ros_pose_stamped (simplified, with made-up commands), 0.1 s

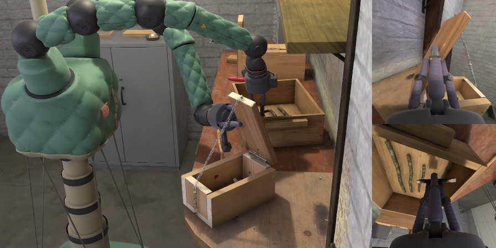R 712 34 106, 7 15 -99, -45 -88 -17, 14. L 685 -258 214, 58 -75 31, -75 -35 56, 30. Camera 792 -1398 762, -21 87 -44, 98 21 -5
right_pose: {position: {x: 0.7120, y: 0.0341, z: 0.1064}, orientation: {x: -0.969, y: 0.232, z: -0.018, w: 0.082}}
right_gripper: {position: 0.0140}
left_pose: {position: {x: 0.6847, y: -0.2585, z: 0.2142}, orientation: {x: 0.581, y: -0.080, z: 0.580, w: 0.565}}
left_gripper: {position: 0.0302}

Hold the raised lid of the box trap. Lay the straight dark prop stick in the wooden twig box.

right_pose: {position: {x: 0.7146, y: 0.0394, z: 0.0554}, orientation: {x: -0.970, y: 0.228, z: -0.018, w: 0.082}}
right_gripper: {position: 0.0001}
left_pose: {position: {x: 0.6854, y: -0.2580, z: 0.2140}, orientation: {x: 0.580, y: -0.077, z: 0.580, w: 0.567}}
left_gripper: {position: 0.0003}
